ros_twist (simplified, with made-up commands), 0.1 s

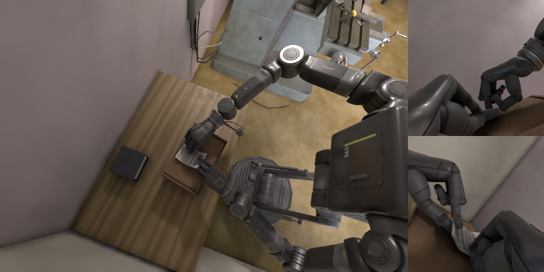R 559 64 132, 29 53 -80, 38 70 60, 0, tips 21 44 81, 17 51 125, 6 44 74, -10 41 66, -22 38 59. L 512 94 152, 75 -45 -49, -51 9 -86, 0, tips 15 -38 124, 17 -49 125, 6 -45 62, -10 -43 56, -22 -41 51. Base. Camera 520 256 869, 1 -34 -94, -95 -30 10

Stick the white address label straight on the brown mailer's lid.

right_twist: {linear: {x: 0.000, y: 0.000, z: 0.000}, angular: {x: 0.00, y: 0.00, z: 0.00}}
right_gripper: {position: 0.000}
right_thumb: {thumb_x: 0.000, thumb_y: 0.000, thumb_z: 0.000}
right_index: {index_x: 0.000, index_y: 0.000, index_z: 0.000}
right_middle: {middle_x: 0.000, middle_y: 0.000, middle_z: 0.000}
right_ring: {ring_x: 0.000, ring_y: 0.000, ring_z: 0.000}
right_little: {little_x: 0.000, little_y: 0.000, little_z: 0.000}
left_twist: {linear: {x: 0.003, y: 0.003, z: 0.007}, angular: {x: 0.00, y: 0.00, z: 0.00}}
left_gripper: {position: 0.000}
left_thumb: {thumb_x: -0.014, thumb_y: 0.047, thumb_z: 0.019}
left_index: {index_x: -0.007, index_y: -0.023, index_z: 0.016}
left_middle: {middle_x: 0.000, middle_y: 0.000, middle_z: 0.000}
left_ring: {ring_x: 0.000, ring_y: 0.000, ring_z: 0.000}
left_little: {little_x: 0.000, little_y: 0.000, little_z: 0.000}
cmd_vel: {linear: {x: 0.000, y: 0.000}, angular: {z: 0.00}}
